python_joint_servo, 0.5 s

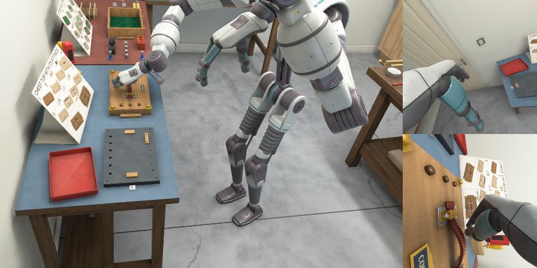R joints 51 61 -74 110 -7 -67 45, 659 -414 874, 30 -65 -69, 95 29 14, 0, tips 21 49 153, 25 69 155, 9 55 83. L joints 78 55 -22 103 64 -109 25, 646 427 1415, 0 0 -100, -100 0 0, 119, tips 21 14 152, 30 -130 154, 6 -130 154. Torso joints 555. Base. Camera 1180 1109 1906, -45 -63 -64, -86 51 10
right.servo_j([0.894, 1.070, -1.287, 1.914, -0.123, -1.177, 0.788])
right.gripper.move(0.000)
right.move_thumb(0.021, 0.049, 0.153)
right.move_index(0.025, 0.069, 0.155)
right.move_middle(0.009, 0.055, 0.083)
left.servo_j([1.369, 0.966, -0.383, 1.805, 1.111, -1.903, 0.432])
left.gripper.move(0.119)
left.move_thumb(0.021, 0.014, 0.152)
left.move_index(0.030, -0.130, 0.154)
left.move_middle(0.006, -0.130, 0.154)
torso.move(0.555)
base.move(0.000, 0.000, 0.000)

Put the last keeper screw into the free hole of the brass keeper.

right.servo_j([0.907, 1.055, -1.287, 1.902, -0.076, -1.201, 0.752])
right.move_thumb(0.022, 0.054, 0.152)
right.move_index(0.025, 0.064, 0.153)
